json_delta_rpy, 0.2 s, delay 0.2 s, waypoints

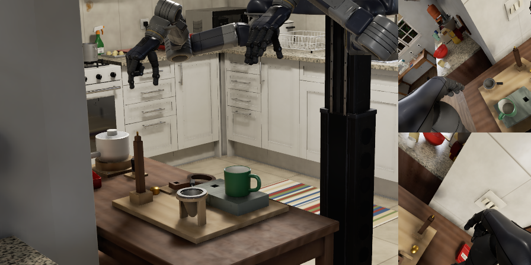R 597 -203 1203, 1 -1 -100, 100 0 1, 48, tips 15 3 125, 15 88 125, 6 44 74, -10 40 66, -21 39 60. L 439 153 1292, 0 0 -100, -100 0 0, 96, tips 15 12 123, 21 -106 124, 4 -106 125, -13 -107 122, -28 -104 102. Base. Camera 1706 1436 1525, -61 -76 -24, -77 63 -3

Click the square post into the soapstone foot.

{"right": {"position": {"x": 64.7, "y": 63.3, "z": -60.0}, "rotation": {"roll": 0.2, "pitch": 0.7, "yaw": 0.0}, "grip": 0.26, "thumb": {"thumb_x": 0.0, "thumb_y": 16.6, "thumb_z": -0.6}, "index": {"index_x": 0.0, "index_y": -14.9, "index_z": -0.3}, "middle": {"middle_x": 0.1, "middle_y": -0.4, "middle_z": 0.3}, "ring": {"ring_x": -0.7, "ring_y": -0.4, "ring_z": 0.5}, "little": {"little_x": 0.6, "little_y": -0.8, "little_z": -0.4}}, "left": {"position": {"x": -0.2, "y": -0.8, "z": 0.4}, "rotation": {"roll": 0.0, "pitch": -0.1, "yaw": 0.0}}, "base": {"forward": 0.2, "left": -0.1, "turn_left": 0.0}}
